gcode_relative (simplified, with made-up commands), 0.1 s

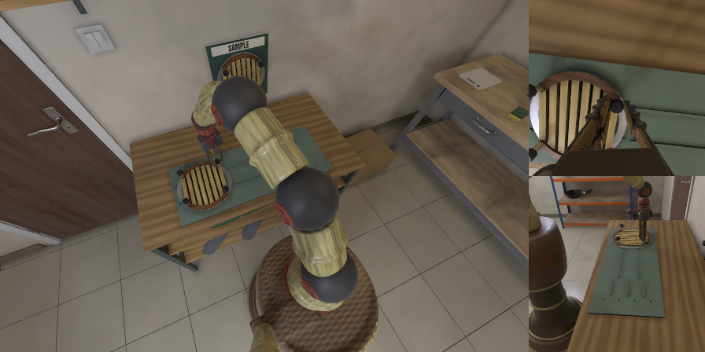R 680 127 77, 1 0 -100, 14 -99 0, 27. Camera 42 166 938, 46 -21 -86, -41 -91 0

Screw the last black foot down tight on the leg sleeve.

G91 G1 X0.0 Y0.0 Z0.0 A0.0 B0.1 C-12.1 S20.8
